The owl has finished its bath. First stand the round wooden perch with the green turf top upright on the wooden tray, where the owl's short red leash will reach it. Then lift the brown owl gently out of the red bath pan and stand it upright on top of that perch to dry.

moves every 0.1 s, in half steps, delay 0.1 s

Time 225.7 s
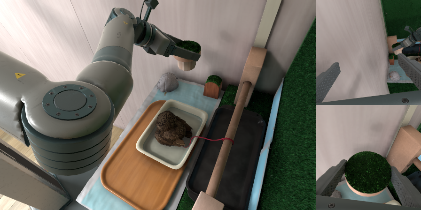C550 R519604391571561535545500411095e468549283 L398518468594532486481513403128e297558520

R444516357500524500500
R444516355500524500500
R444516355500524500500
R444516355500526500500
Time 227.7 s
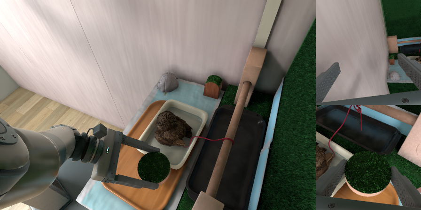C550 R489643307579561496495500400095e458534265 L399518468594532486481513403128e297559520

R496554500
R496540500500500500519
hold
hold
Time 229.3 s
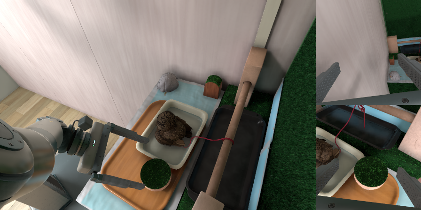C550 R480635311579562495493500400128e458533264 L398518468594532486481513403128e297559520

R494482611500522498500e517620548
R500500627500526500500e518654571
R502506633500528500500
R501506606500522500500
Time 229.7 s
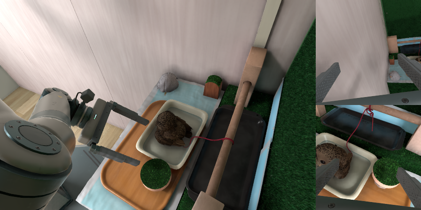C550 R479632328578561486482500402128e459546269 L398518468594532486481513403128e297559520

R498502575
R497500545500508498500
R497500528
R498500522500504498500
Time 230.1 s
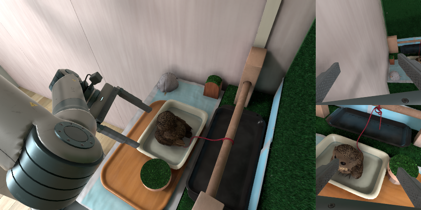C550 R480633340576561479474500404128e461563280 L398518468594532486481513403128e297559520

R498502522500504500500
R497504526e518514538
R497504528502504502500e536492552
R499502524502504500500e551472567
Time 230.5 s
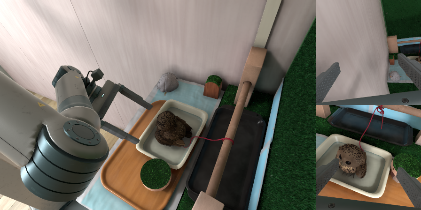C550 R479634344575562478472500404128e463567286 L398518468594532486481513403128e297559520

R498502522502504500500e557462576
R496502523500504500500e562456586
R498500520500504500500e563446596
R504500534498506500500e558456604
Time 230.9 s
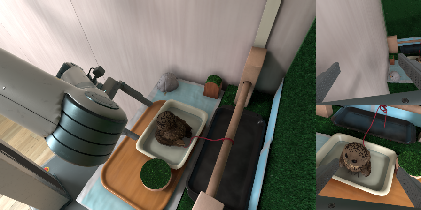C550 R479634347575562477470501405128e469563294 L398518468594532486481513403128e297559520

R508504553498506500500e551466619
R509508567498506500500e539486615
R507510566e524498596
R503508548
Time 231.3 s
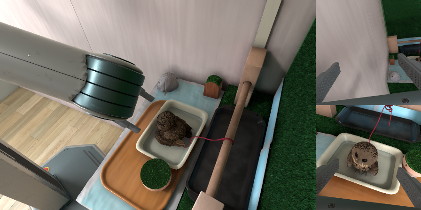C550 R480636355575561474468500405128e477557311 L398518468594532486481513403128e297558520

R501504526500502500500
hold
hold
hold
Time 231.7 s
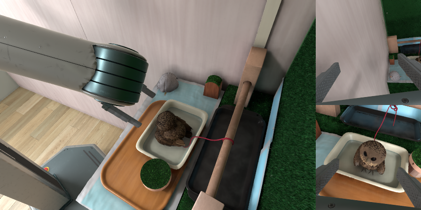C550 R481636360574561473466500406128e478558318 L398518468594532486481513403128e297558520

hold
hold
hold
hold
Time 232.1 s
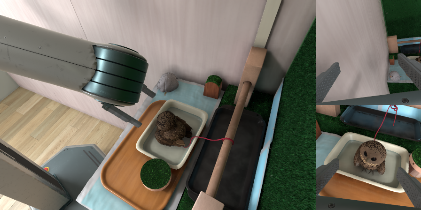C550 R481636360574561473466500406128e478558318 L398518468594532486481513403128e297558520

R498500498
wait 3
R498500498
R506508495500504502500
R517518490502510504500
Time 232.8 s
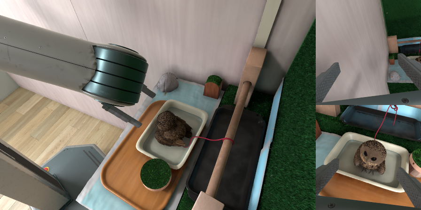C550 R481637360574561473466500406128e478558318 L398518468594532486481513403128e297558520

R535534484505516506500
R550550479505522510500
R559560473505522510500
R563564471505520508500
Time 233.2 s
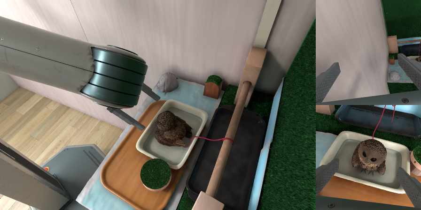C550 R485641358571564469460500408128e478558316 L398518468594532486481513403128e297558520

R561564467503514506500
R557560466
R549552469
R542542475
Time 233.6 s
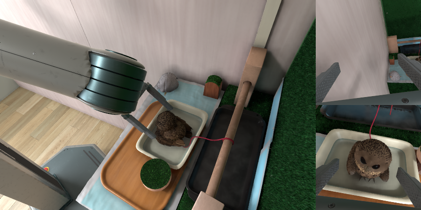C550 R495651354565566464452500412128e477558313 L398518468594532486481513403128e297558520

R534534480
R526526483
R517516488
hold
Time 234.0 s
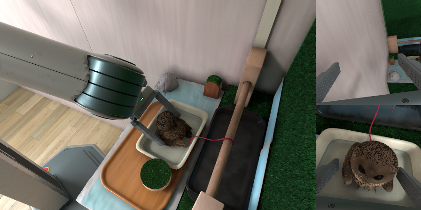C550 R501657350565567464452500413128e477559312 L398518468594532486481513403128e297558520

R502502498
R500500500502500500468
R498498500
hold
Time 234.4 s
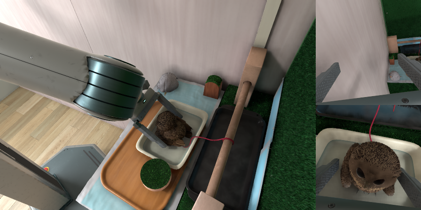C550 R502659349565567464452500412126e477559311 L398518468594532486481513403128e297558520

R498498498500500500500
hold
R498498498500500500492
hold
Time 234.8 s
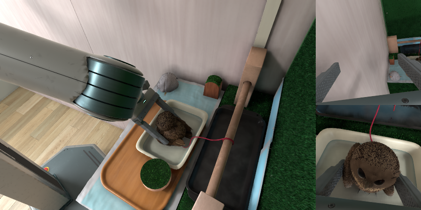C550 R502659349565567464452500412097e477559311 L398518468594532486481513403128e297558520

R498496500500500500490
hold
hold
hold
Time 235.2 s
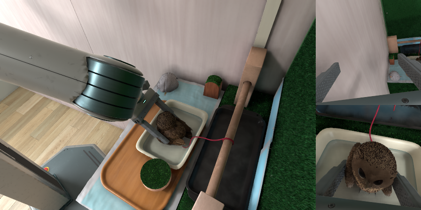C550 R502659349565567464452500412089e477559311 L398518468594532486481513403128e297558520

R498498500500500498493
hold
hold
R498498498500500500500
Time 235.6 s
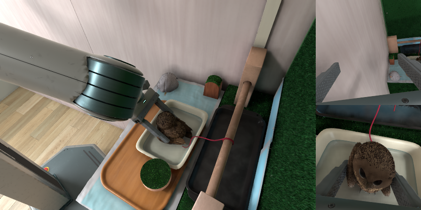C550 R502659350565567464452500412083e477559311 L398518468594532486481513403128e297558520

hold
hold
hold
R498498500500500500492
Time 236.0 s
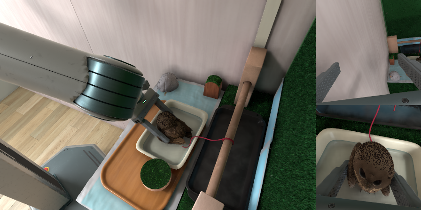C550 R502659349565567464452500412081e477559311 L398518468594532486481513403128e297558520

hold
hold
hold
R498496500500500500492
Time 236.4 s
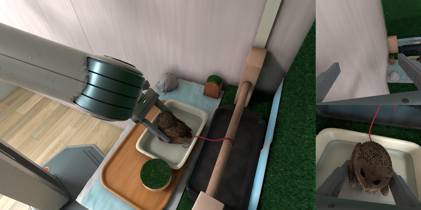C550 R502659349565567464452500412076e477559311 L398518468594532486481513403128e297558520

hold
R498496498500500500490
hold
R496498498500500500490
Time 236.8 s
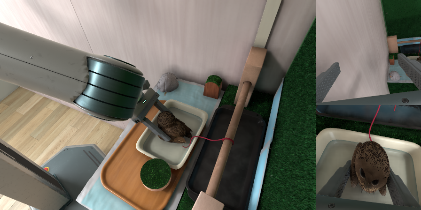C550 R502659350565567464452500412068e477559311 L398518468594532486481513403128e297558520

hold
R496498500500500500492
R498498500
hold
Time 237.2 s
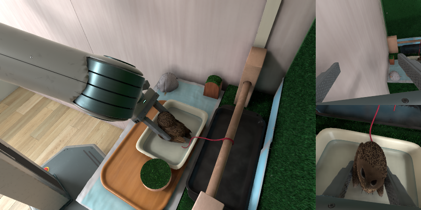C550 R502659349565567464452500412059e477559311 L398518468594532486481513403128e297558520

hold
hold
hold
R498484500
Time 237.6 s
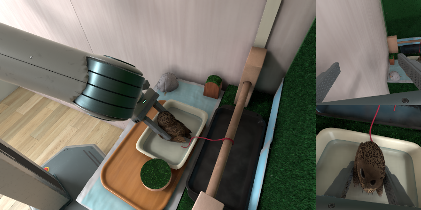C550 R502659349565567464452500412057e477559311 L398518468594532486481513403128e297558520

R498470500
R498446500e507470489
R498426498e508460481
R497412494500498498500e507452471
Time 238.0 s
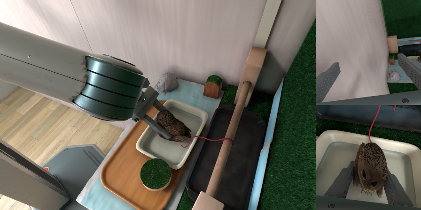C550 R502656350565567464452500412056e477557310 L399518468594532486481513403128e297558520

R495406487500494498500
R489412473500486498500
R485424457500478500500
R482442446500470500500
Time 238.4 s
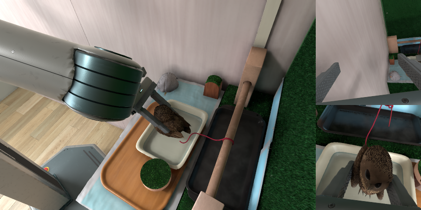C550 R502643348566567466454500411063e477549304 L398518468594532486481513403128e297558520

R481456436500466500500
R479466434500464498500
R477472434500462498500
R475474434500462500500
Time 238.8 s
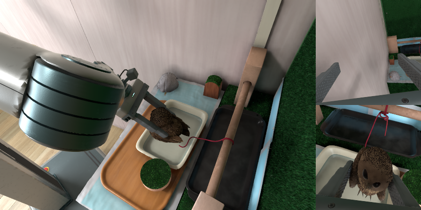C550 R500635339570567477469500405069e472542288 L398518468594532486481513403128e297559520

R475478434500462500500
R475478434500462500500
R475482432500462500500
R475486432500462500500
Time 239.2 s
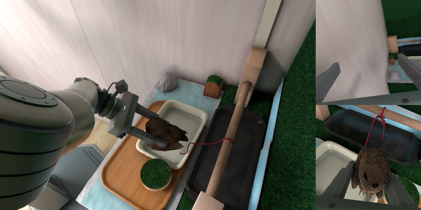C550 R497632330574567492489500401059e463534271 L398518468594532486481513403128e297559520

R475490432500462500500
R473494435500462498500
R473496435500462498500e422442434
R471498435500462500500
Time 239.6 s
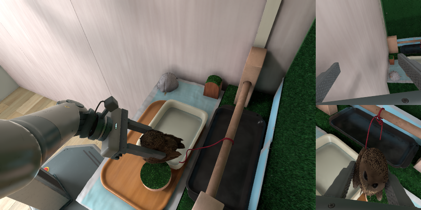C550 R494631319574567507509501400056e451524257 L398518468594532486481513403128e297559520

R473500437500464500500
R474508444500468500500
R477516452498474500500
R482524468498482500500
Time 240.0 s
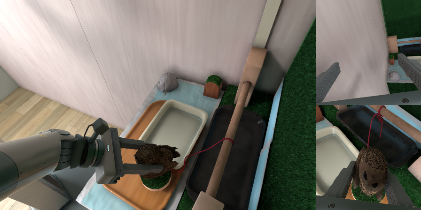C550 R490631310572567521528501404056e440515249 L398518468594532486481513403128e297559520

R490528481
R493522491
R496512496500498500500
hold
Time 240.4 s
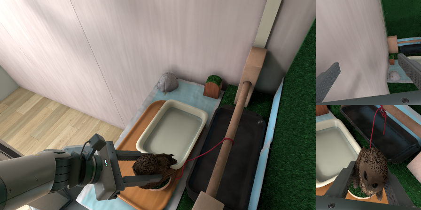C550 R488635306570567526535500406056e439515248 L399518468594532486481513403128e297559520

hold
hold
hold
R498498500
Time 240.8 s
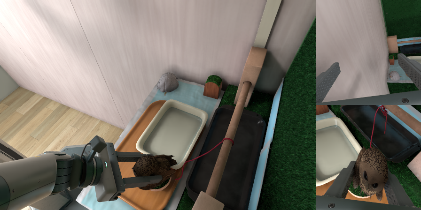C550 R488636306569567526535500406056e440516249 L398518468594532486481513403128e297559520

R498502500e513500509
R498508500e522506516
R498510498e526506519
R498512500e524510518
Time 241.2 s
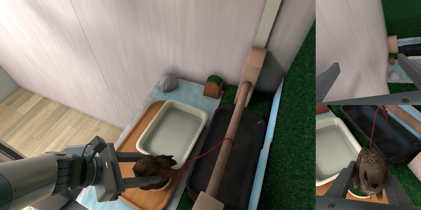C550 R488636306569567526535500406056e441516249 L398518468594532486481513403128e297559520

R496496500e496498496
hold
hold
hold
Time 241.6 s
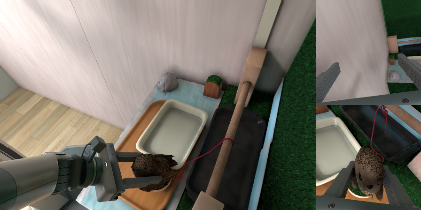C550 R488637306570567526535499406057e442516250 L398518468594532486481513403128e297559520

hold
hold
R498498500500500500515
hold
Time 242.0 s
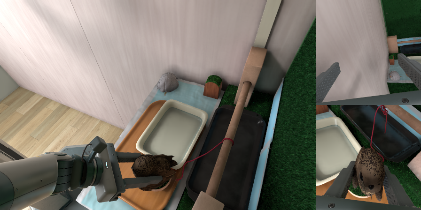C550 R488637306569567526535500406056e441516250 L399518468594532486481513403128e297559520

hold
hold
R498498500500500500540
R496498500500500500540
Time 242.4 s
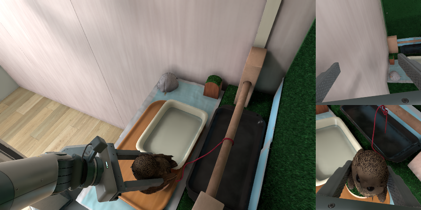C550 R488637306569567526535500406072e441516250 L398518468594532486481513403128e297559520

R496496500500500500527
hold
hold
hold
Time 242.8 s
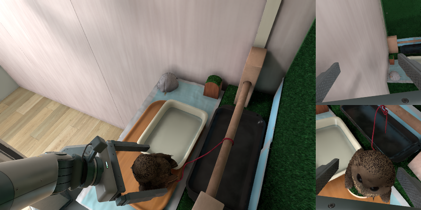C550 R488637306569567526535500406128e441515250 L399518468594532486481513403128e297559520

R494494499
R483484494
R471472489
R456454485
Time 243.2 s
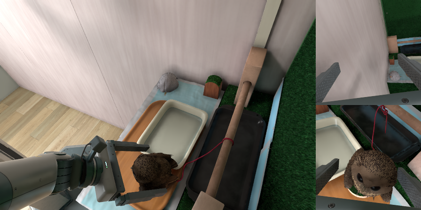C550 R488636306569567526535500406128e441515249 L399518468594532486481513403128e297559520

R450438483500498500500
R454418485500496502500
R465400490498494504500
R479378494497490506500
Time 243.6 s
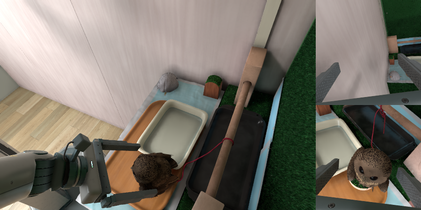C550 R481627303569568527536500407128e431504245 L398518468594532486481513403128e297559520

R490362501495488509500
R498350504495486511500
R501350508495486511500
R503360508497486510500
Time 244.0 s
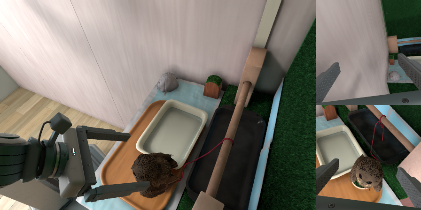C550 R479609302564571528540500409128e421487245 L398518468594532486481513403128e297559520

R501378506497488508500
R500406504499490506500
R498434502
R498462500500496502500
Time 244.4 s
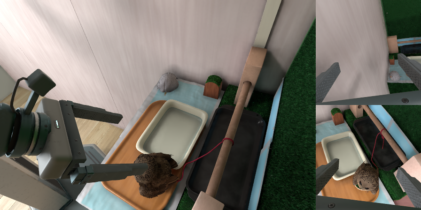C550 R480590303559575530546500411128e410467251 L398518468594532486481513403128e297559520

hold
R500492500
hold
hold
